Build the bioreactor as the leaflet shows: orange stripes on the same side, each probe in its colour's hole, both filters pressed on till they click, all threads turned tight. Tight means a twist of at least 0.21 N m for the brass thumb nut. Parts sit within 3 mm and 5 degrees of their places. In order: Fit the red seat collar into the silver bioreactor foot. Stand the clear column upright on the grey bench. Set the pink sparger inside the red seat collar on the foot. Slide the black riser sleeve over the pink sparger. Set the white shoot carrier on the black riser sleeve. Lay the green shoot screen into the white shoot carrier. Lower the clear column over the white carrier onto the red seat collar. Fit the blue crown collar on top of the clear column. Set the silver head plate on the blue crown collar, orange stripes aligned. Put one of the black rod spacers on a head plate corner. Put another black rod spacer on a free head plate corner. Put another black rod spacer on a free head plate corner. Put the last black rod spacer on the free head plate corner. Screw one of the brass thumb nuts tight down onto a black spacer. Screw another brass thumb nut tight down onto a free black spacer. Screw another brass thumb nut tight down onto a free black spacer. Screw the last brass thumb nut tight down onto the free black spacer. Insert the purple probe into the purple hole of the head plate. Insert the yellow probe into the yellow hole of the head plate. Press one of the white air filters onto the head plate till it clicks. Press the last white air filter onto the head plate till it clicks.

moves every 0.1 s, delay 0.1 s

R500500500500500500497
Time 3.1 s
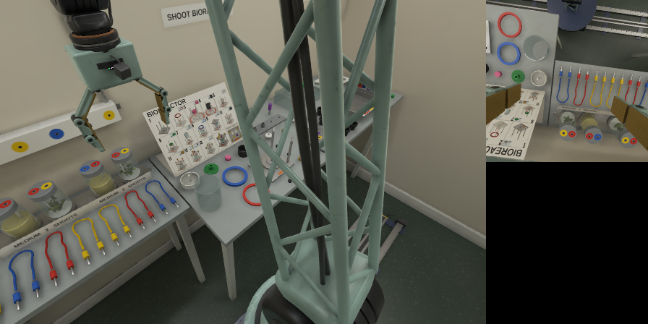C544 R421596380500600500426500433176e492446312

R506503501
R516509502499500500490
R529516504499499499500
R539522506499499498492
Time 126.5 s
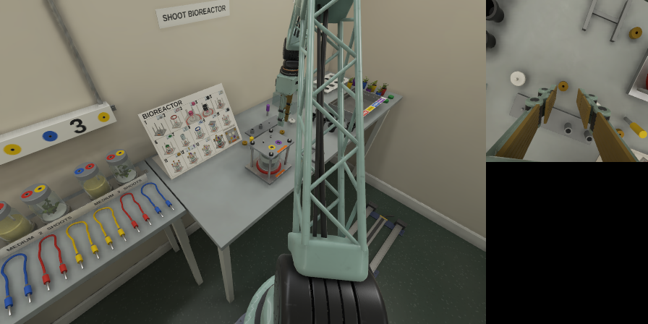C544 R550662499499600498451498413045e542506408

R500514501
R500505499502500500500
hold
hold
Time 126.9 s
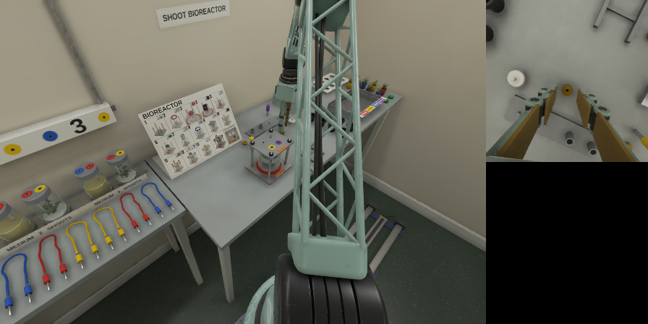C544 R551669500500600499453499411045e542509410

hold
R500508500
R500515500
R500518500
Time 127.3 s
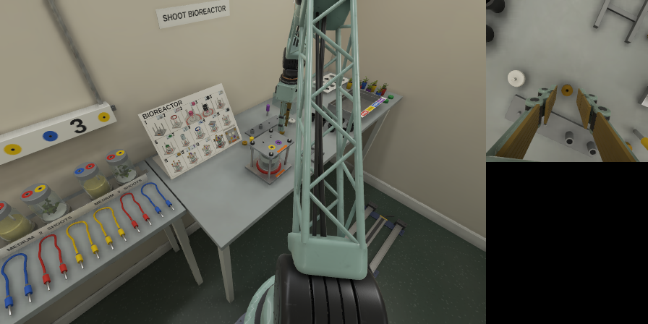C544 R551669500500600500453500411045e542509410

R500513500
R500510500
R500510500
R500506500
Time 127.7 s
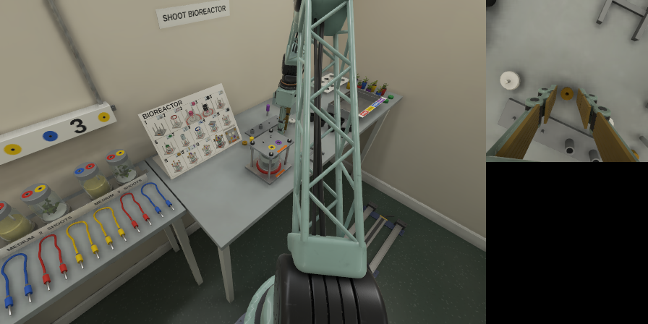C544 R551676500500600500453500411045e542513413

hold
hold
R500499500500500500478
hold
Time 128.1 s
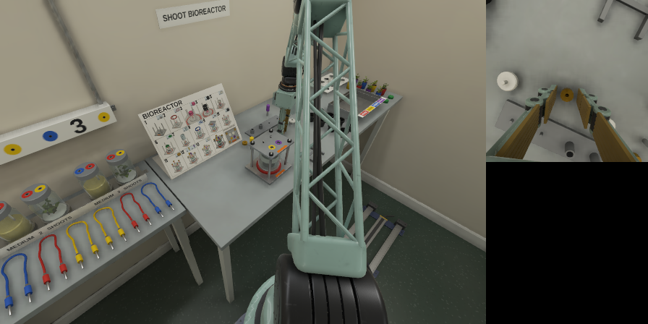C544 R551677500500600500453500411045e542514413

hold
hold
hold
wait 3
R500490498500498500500
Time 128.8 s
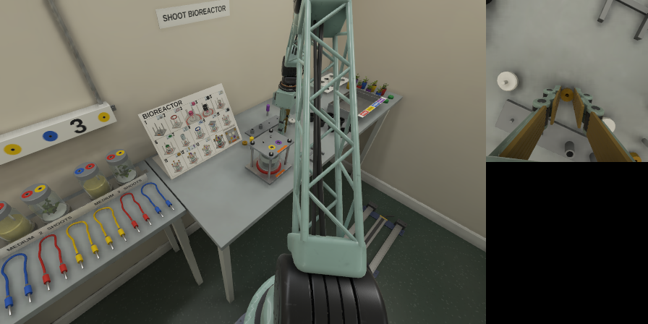C544 R551677500500600500453500411027e542514413

R498478495500495500500
R493465486500486500500
R488460476500475499500
R486458469499469499500
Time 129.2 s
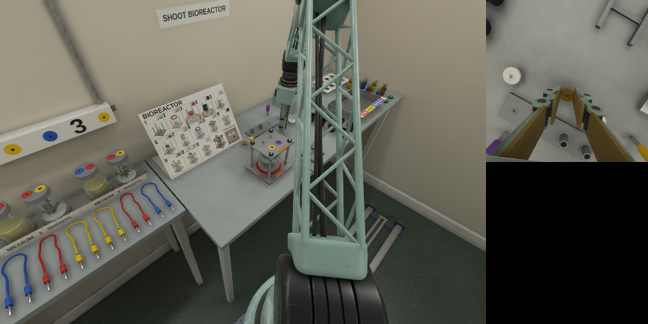C544 R549669497500600501463501407027e541506408

R485460468498467500500
R484465467497465500500
R484467467497465500500
R484468467498465500500
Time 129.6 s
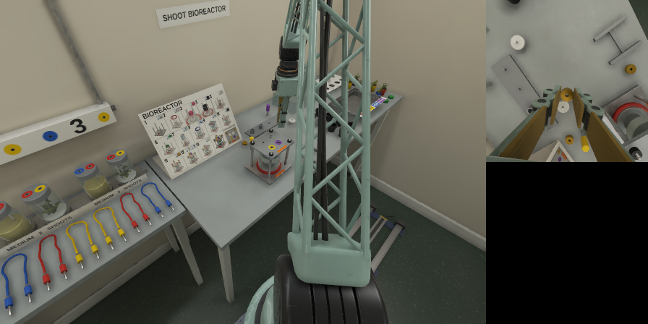C544 R543652484501600502511502401027e537489394

R485470467497465500500
R484471466497465500500
R484474467497465500500
R485476467497465500500
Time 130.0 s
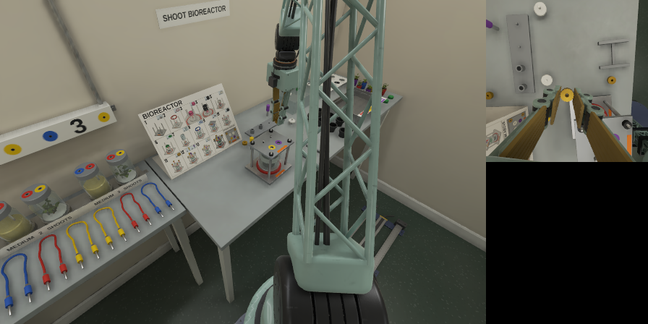C544 R537639470501600502559501420027e533475380

R485478467498466501500
R485483468498467501500
R486489471498470500500
R490499481498479500500
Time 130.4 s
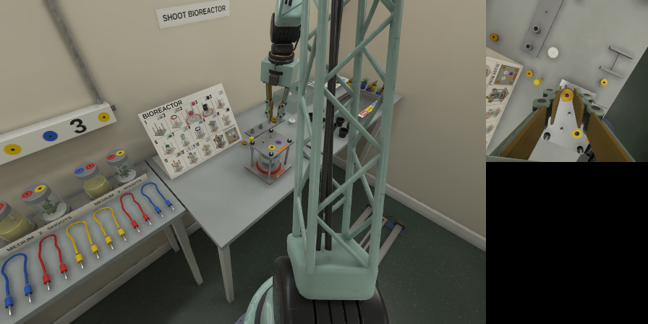C544 R530629456500600502591500459027e530465367

R495506490498488500500
R498507496498495501500
hold
hold
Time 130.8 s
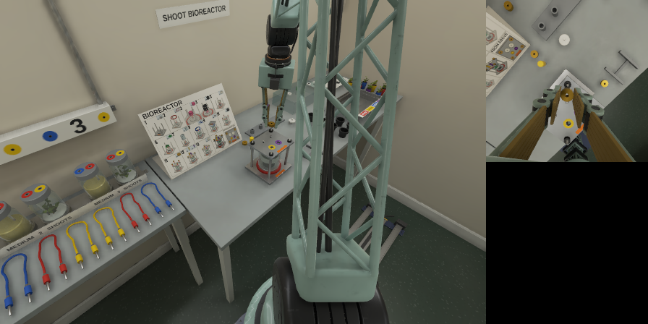C544 R528631450500600500598500480027e528464364

hold
R502505505
R503510510
R502513509
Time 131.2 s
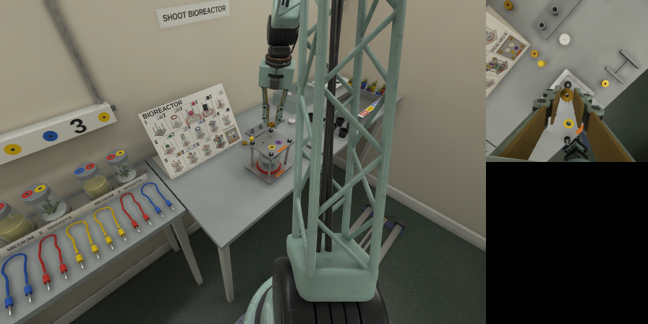C544 R528631451500600500598500479027e529465366

R501511504
R500508501
R500506501
R500504500
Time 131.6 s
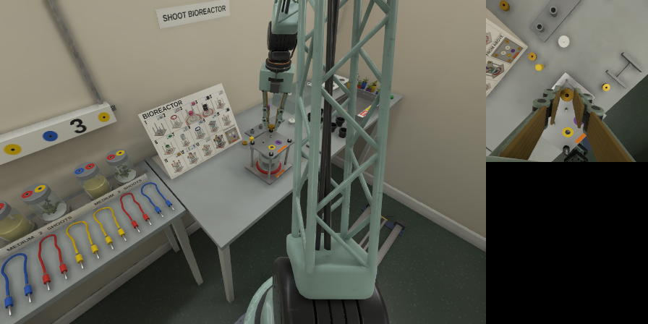C544 R528636453500600500598500479027e529468370

hold
hold
hold
R500501500500503500500
R500501500500517500500
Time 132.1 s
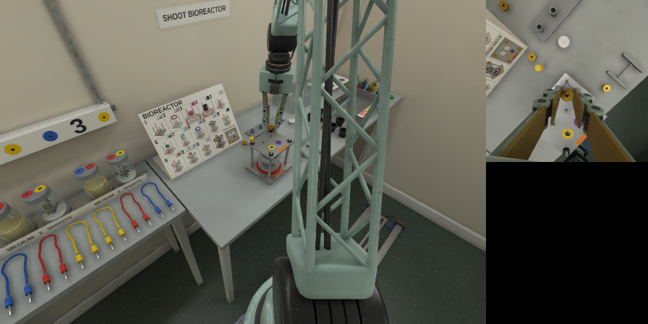C544 R528636453500600500598500479027e529468370

R499501500500531500500
R499501500500539500500
R499501500500540500500
R500501500500540500500
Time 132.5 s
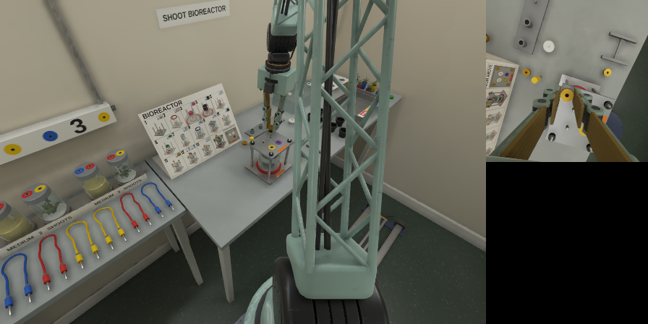C544 R528636453500600500578500437027e529468370

R500501500500540500500
R500501500500540500500
R499501500500540500500
R499501500500540500500
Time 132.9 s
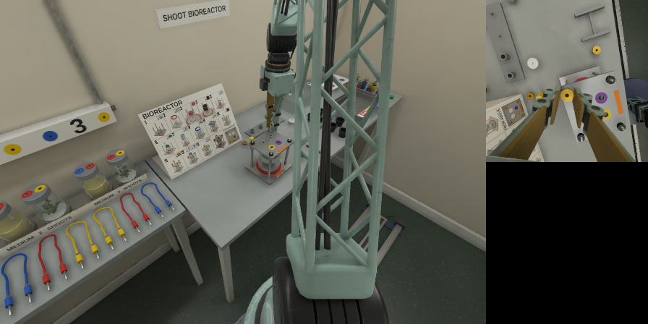C544 R528636453500600500536500407027e529468370

R500501500500540500500
R500501500500540501500
R500501500500540500500
R500501500500540500500
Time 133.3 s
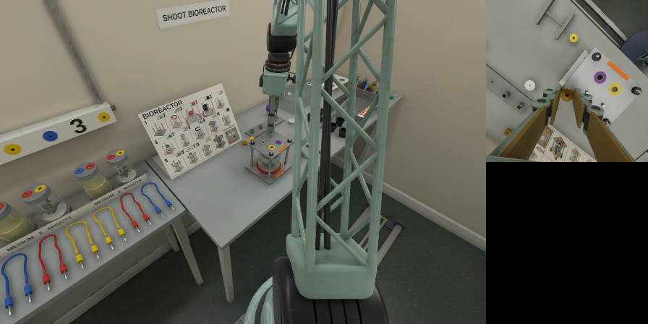C544 R528637453500600500469500405027e529468370

R500501500500540500500
R500501500501540500500
R500501500500540500500
R500501500500540500500
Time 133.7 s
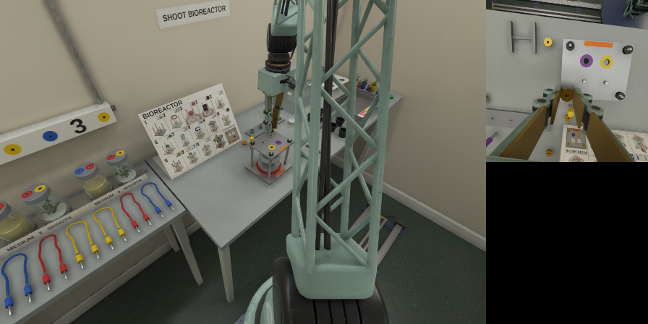C544 R528637453500600501420501440027e529468370

R500501500500540500500
R500501500500540500500
R500501500500540501500
R500501500500540500500
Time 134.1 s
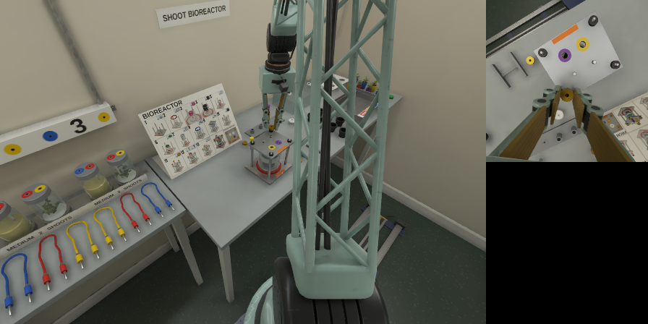C544 R528637453500600500400500496027e529468370

R500501500500540500500
R500501500500540500500
R500501500500540500500
R500501500500540500500
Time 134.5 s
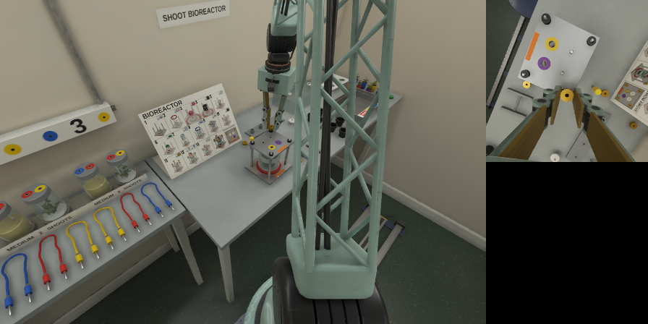C544 R528637453501600500415500553027e529468370

R500501500500540501500
R500501500501540501500
R500501500500540500500
R500501500500540500500
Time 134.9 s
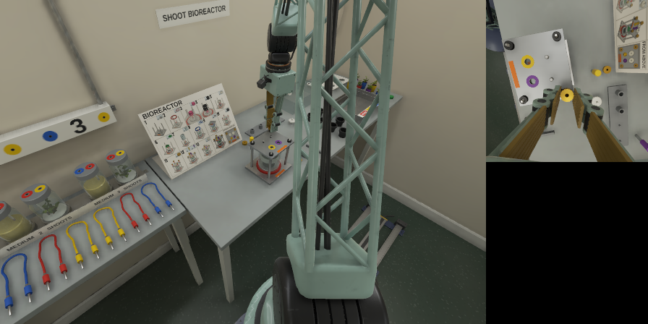C544 R528637453500600500461500592027e529468370

R500501500500540500500
R500500500500540500500
R500500500500540500500
R500500500501540500500
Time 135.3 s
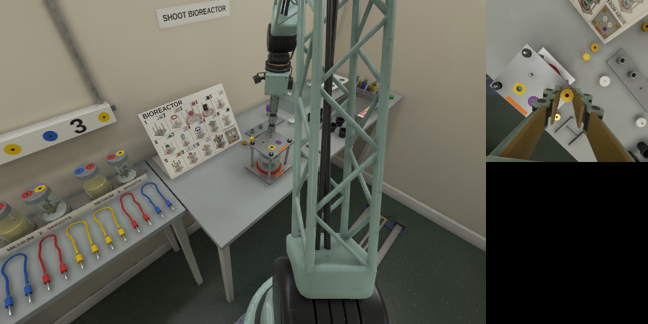C544 R529637453500600500520500598027e529468370

R500500500500540500500
R500500500500540500500
R500500500500540500500
R499500500501540500500
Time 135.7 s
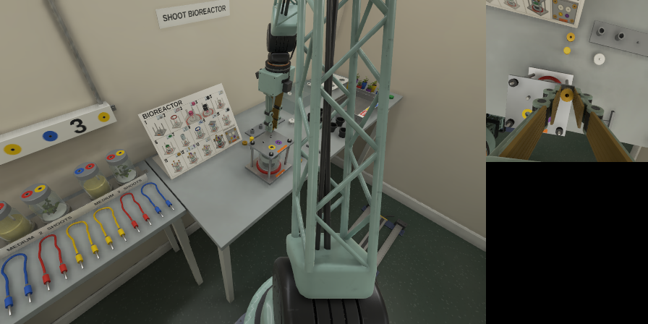C544 R528637453500600500572500569027e529468371

R499500500500540500500
R500500500500537500500
R500500500500523500500
hold
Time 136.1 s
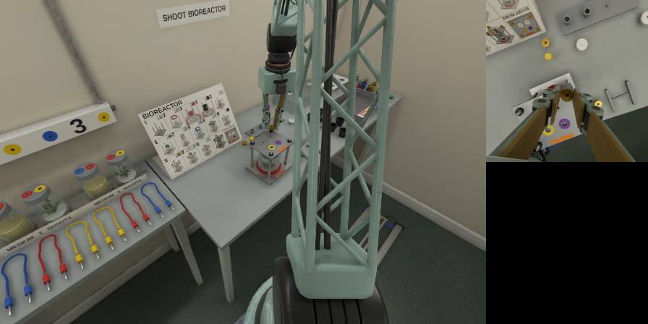C544 R528637453500600500598500521027e529468371

hold
R500500500500500500500
R500500500500501500510
R500500500500500500506
R500500500500500500500
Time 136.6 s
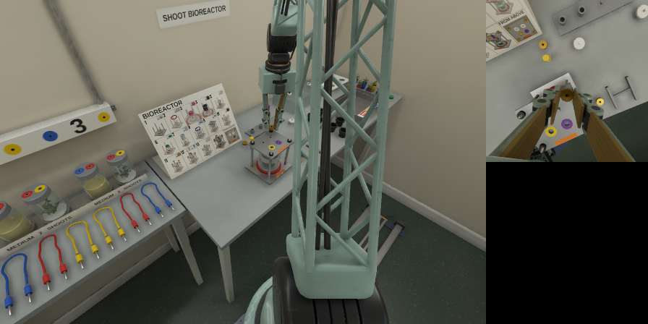C544 R528637453500600500598500518028e529468370

hold
R500501500500497500500
R500500500500483500500
R499500500500467500500
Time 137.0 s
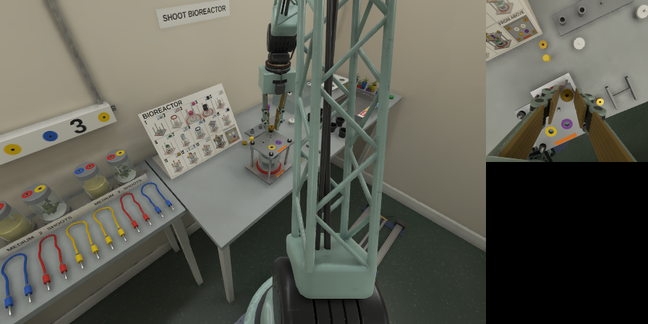C544 R528637453500600500598500519033e529468371

R499500500500460500500
R500500500500459500500
R500500500500459500500
R500500500500459500500
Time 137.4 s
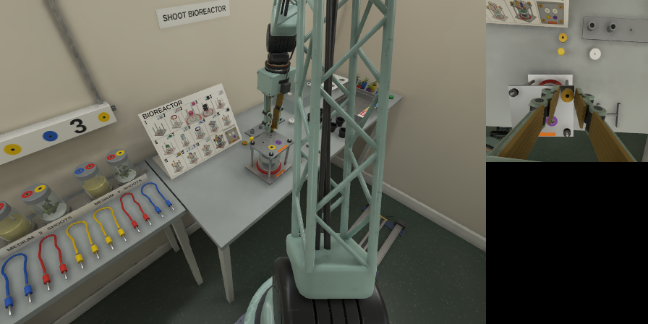C544 R528637453500600500574500567033e529468370

R500500500500459500500
R500500500500459500500
R500500500500459500500
R500500500500459500500
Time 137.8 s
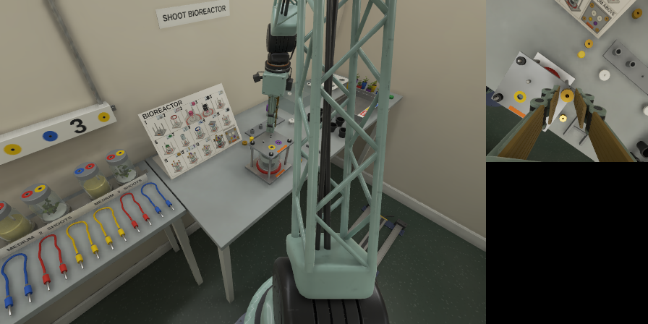C544 R528637453500600500521500598033e529468370

R500500500500459500500
R500500500500459500500
R500500500499459500500
R500500500499459500500
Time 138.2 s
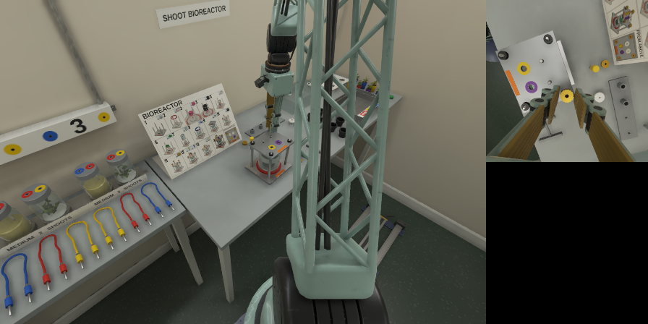C544 R528637453500600500460500592033e529468370

R500500501500459500500
R500500500500459500500
R500500500500459500500
R500500500500459500500
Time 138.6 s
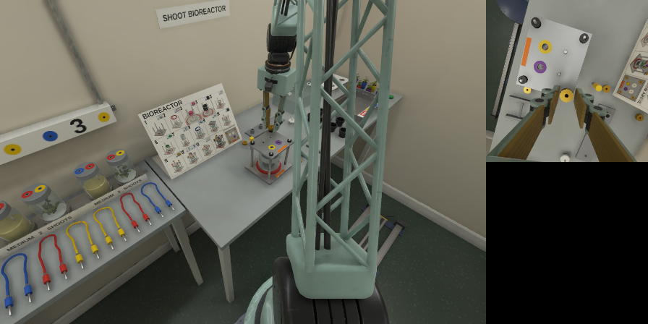C544 R528637453500600500414500551033e529468371

R500500500500459500500
R500500500500459500500
R500500500500459500500
R500500500500459500500
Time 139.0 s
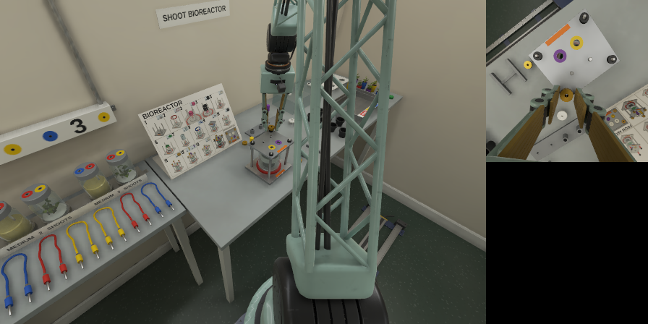C544 R528637453500600500400500492033e529468370

R500500500500459500500
R500500500500459500500
R500500500500459500500
R500500500500459500500
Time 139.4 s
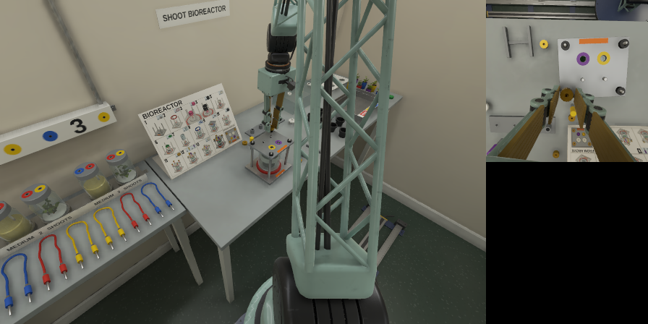C544 R528637453500600500424500435033e529468370

R500500500500459500500
R500500500500459500500
R500500500500459500500
R500500500500459500500
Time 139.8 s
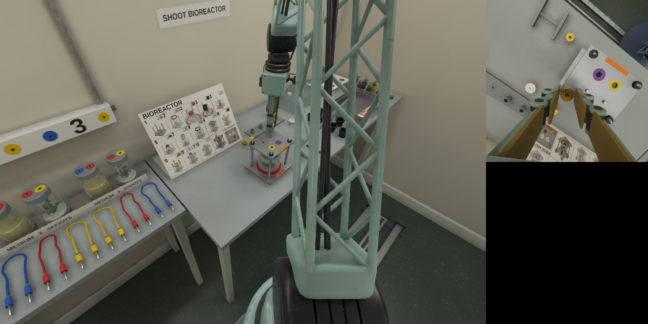C544 R528637453500600500476500403033e529468370

R500500500500459500500
R500500500500459500500
R500500500500460500500
R500500500500459500500
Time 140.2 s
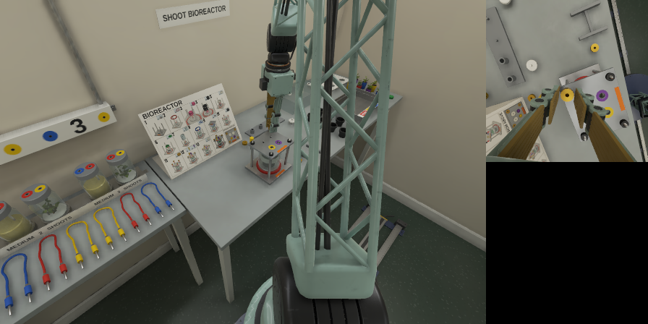C544 R528637453500600500537500407033e529468371

R500500500500459500500
R500500500500459500500
R500500500500459500500
R500500500500468500500
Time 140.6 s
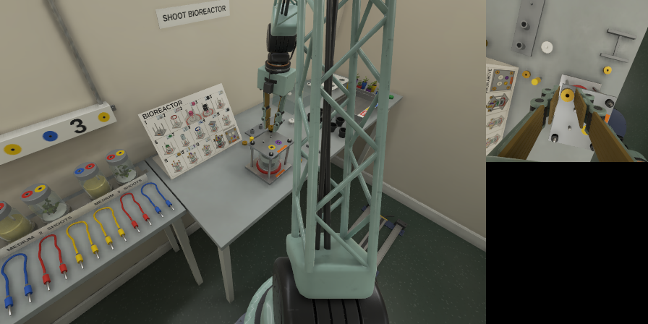C544 R528637453500600500584500445033e529468370

R500500500500485500500
hold
hold
R500500500500500500489
hold
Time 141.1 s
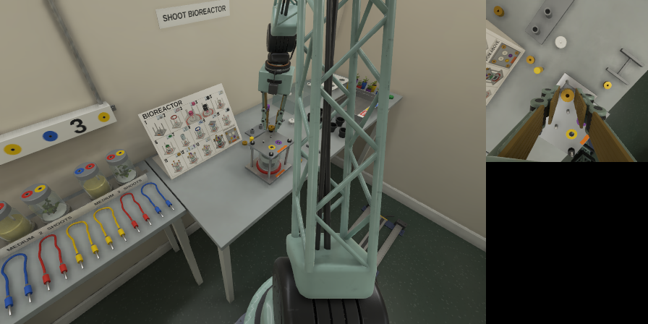C544 R528637453500600500596500472033e529468370

hold
hold
R500500500500510500500
R500500500500526500500
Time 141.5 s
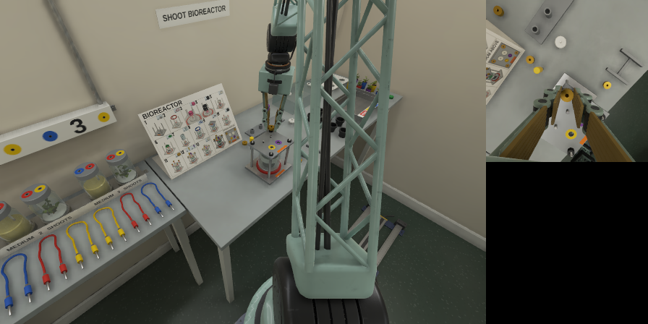C544 R528637453500600500596500472025e529468370

R500500500500538500500
R500500500500541500500
R499500500500541500500
R499500500500541500500
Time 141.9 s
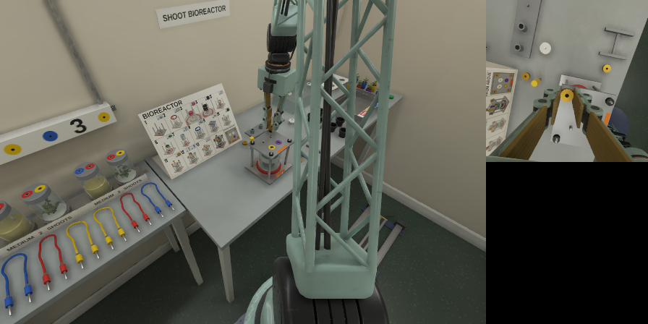C544 R528637453500600500572500430025e529468371

R500500500500541500500
R500500500500541500500
R500500500500541500500
R500500500500541500500
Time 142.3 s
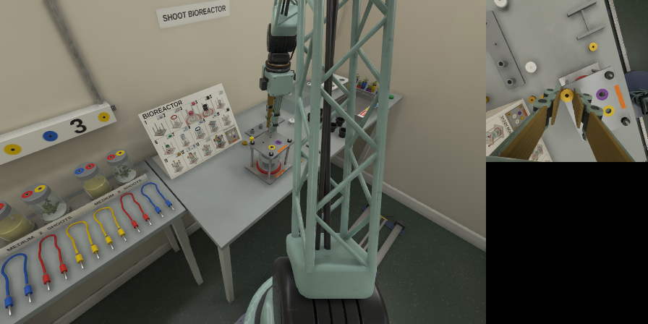C544 R528637453500600500518500402025e529468371

R500500500500541500500
R500500500500541500500
R500500500500541500500
R500500500500541500500
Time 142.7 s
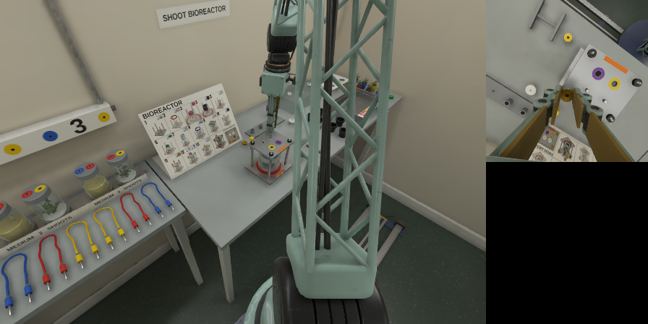C544 R528637453500600500457500410025e529468371

R500500500500541500500
R500500500500541500500
R500500500500541500500
R500500500500541500500
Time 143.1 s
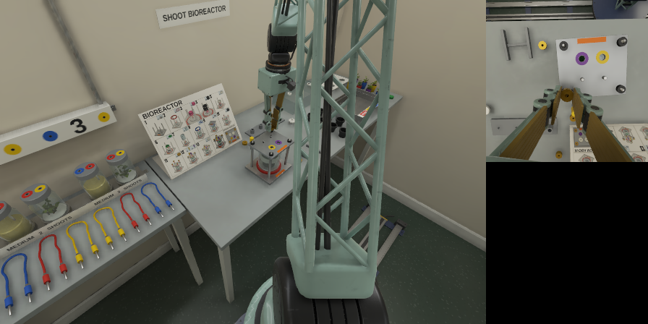C544 R528637453500600500413500451025e529468371

R500500500500541499500
R499500500500541499500
R499500500500541500500
R500500500500541500500
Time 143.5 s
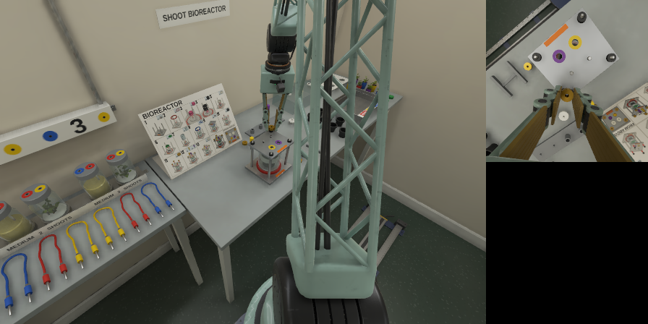C544 R528637453501600500401501511025e529468371

R500500500500541500500
R499500500501541500500
R499500500501541500500
R499500500500541500500
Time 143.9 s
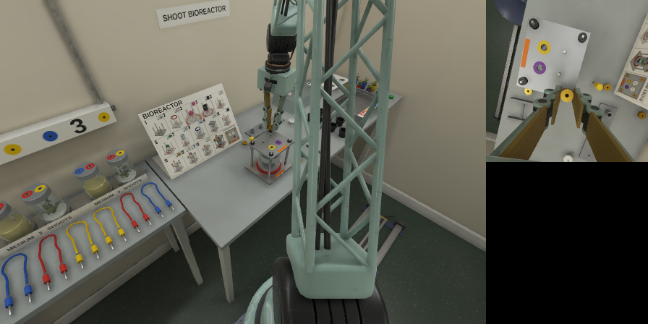C544 R528637453501600500425500567025e528468371

R500500500500541501500
R500500500500542501500
R499500500500542500500
R499500500500541500500
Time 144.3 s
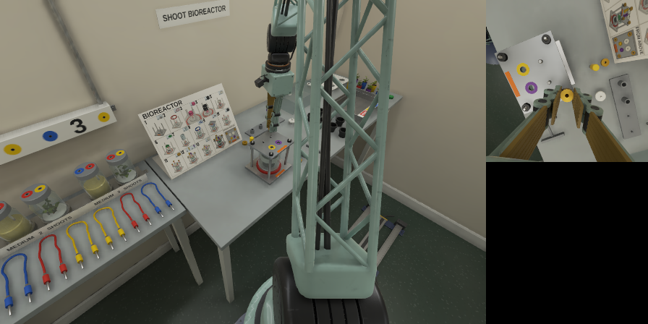C544 R528637453500600500478500598025e529468371

R499500500501541500500
R499500500501541501500
R499500500500541500500
R500500500500541500500
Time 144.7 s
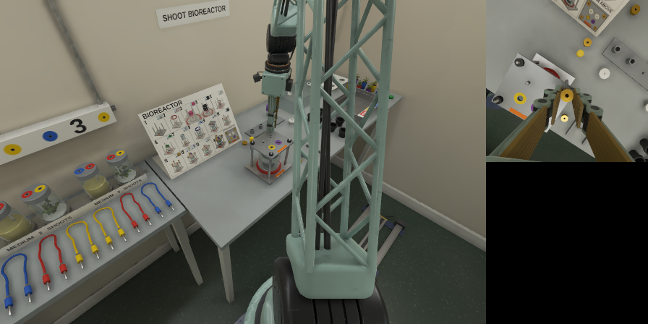C544 R528637453500600500539500592025e529468371

R499500500500541500500
R499500500501541501500
R499500500501541500500
R500499500500538500500
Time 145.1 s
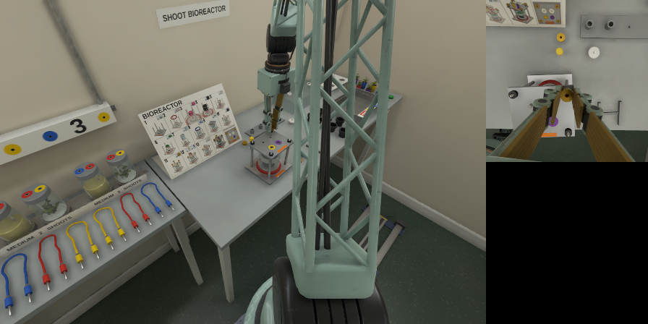C544 R528637453500600500585500552025e529468371

R499499500500523500500
R500499500500508500500
hold
hold
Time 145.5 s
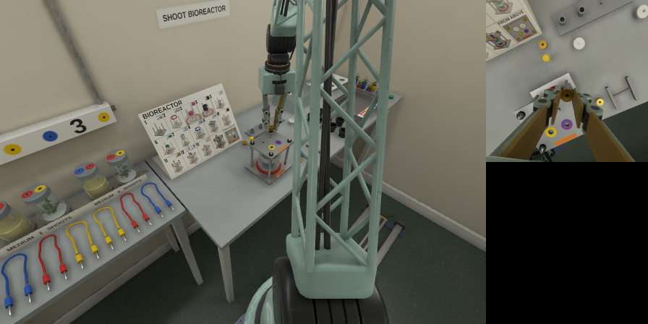C544 R528637453501600500598499518025e529468371

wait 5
R500498500500500500510
R500498500500500500508
hold
hold
